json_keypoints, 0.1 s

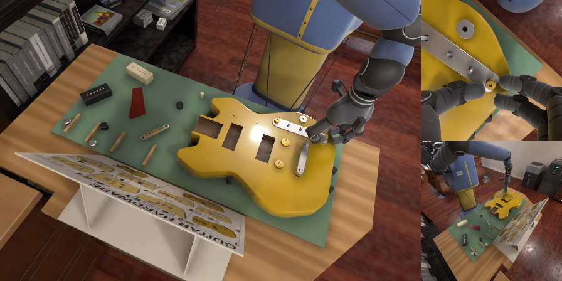R 591 317 62, 0 0 -100, -73 68 0, 15, tips 0 -21 159, 15 19 161, -15 14 159. Base. Camera 1154 244 716, -47 -24 -85, -56 82 8
{"arm": {"points": [591.7, 316.9, 182.5, 604.3, 304.9, 62.5, 578.6, 328.7, 62.5], "thumb": [0.0, -20.8, 158.9], "index": [15.2, 19.5, 160.5], "middle": [-15.2, 14.0, 158.6]}, "base": [0.0, 0.0, 0.000]}

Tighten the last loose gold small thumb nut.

{"arm": {"points": [590.3, 318.6, 182.4, 606.2, 312.1, 62.4, 573.7, 324.8, 62.5], "thumb": [0.0, -19.7, 158.4], "index": [15.2, 18.1, 160.2], "middle": [-15.2, 17.2, 159.7]}}
